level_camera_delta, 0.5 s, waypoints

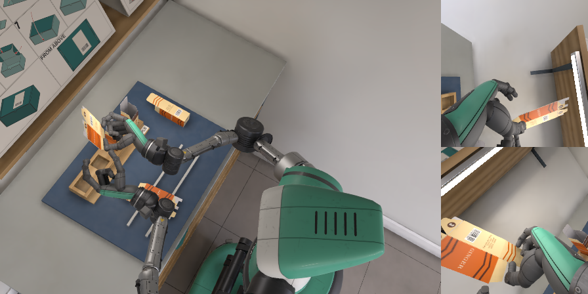R -159 1163 606, -98 9 -17, -17 -5 98, 20, tips 16 22 106, 17 71 107, 6 44 72, -10 41 64, -21 39 58. L -146 1141 516, -42 -40 82, 90 -33 30, 56, tips 15 -12 124, 24 -82 126, 6 -82 125, -10 -40 66, -21 -39 60. Base. Camera 2336, 14 88 45, 99 -16 0

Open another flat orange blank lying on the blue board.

R500500500500499500497t500502500i500498500m500500498r500500498l500500498 L492498514508508508501i500500500m500500500r500500500l500500500 B500500500
